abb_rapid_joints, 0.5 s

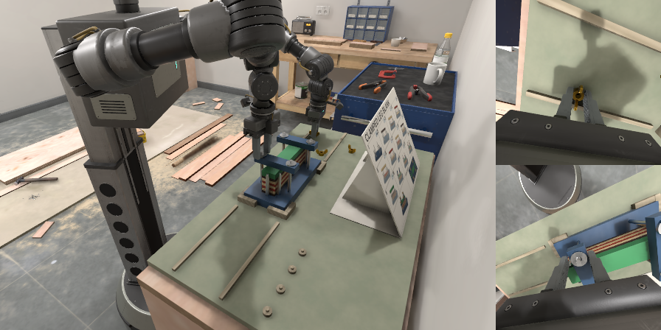R joints 106 12 -113 117 -65 6 -132, 431 -92 160, -1 0 -100, 56 83 0, 38. L joints 90 24 -124 64 -59 15 -65, 622 307 34, -1 0 -100, -33 -94 0, 20. Torso joints 779. Base. Camera 498 -843 600, -12 83 -54, 99 13 -2
T_ROB_R: MoveAbsJ [106.4,11.6,-113.1,117.2,-65.3,5.9,-132.0], vmax, fine, tool0;
T_ROB_R: g_MoveTo 37.5;
T_ROB_L: MoveAbsJ [90.0,23.7,-124.2,63.9,-58.8,14.6,-64.9], vmax, fine, tool0;
T_ROB_L: g_MoveTo 20.0;
Set_torso [779.3];
Set_base [0.0,0.0,0.0];

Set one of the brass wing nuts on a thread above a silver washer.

T_ROB_R: MoveAbsJ [114.4,20.1,-109.3,123.2,-68.6,13.7,-126.2], vmax, fine, tool0;
T_ROB_R: g_MoveTo 56.6;
T_ROB_L: MoveAbsJ [97.3,25.9,-118.8,73.8,-67.2,13.3,-51.5], vmax, fine, tool0;
T_ROB_L: g_MoveTo 0.0;
